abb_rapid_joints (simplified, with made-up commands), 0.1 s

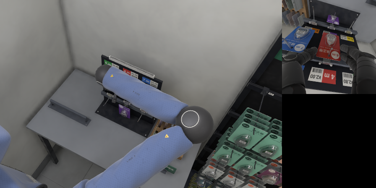R joints 125 33 -116 123 -67 -12 77, 776 -118 367, 55 1 -84, -15 99 -8, 70, tips 0 -47 177, 15 44 178, -15 47 178. Torso joints 630. Base. Camera 31 -493 1533, 53 20 -82, 45 -89 8
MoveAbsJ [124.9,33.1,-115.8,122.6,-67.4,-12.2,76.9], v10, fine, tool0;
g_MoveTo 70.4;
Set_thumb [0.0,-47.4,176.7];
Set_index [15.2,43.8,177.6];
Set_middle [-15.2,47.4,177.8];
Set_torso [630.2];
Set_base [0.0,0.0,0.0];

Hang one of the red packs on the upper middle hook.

MoveAbsJ [124.7,33.1,-115.8,122.1,-67.2,-12.3,76.4], v50, fine, tool0;
g_MoveTo 69.5;
Set_index [15.2,43.5,177.6];
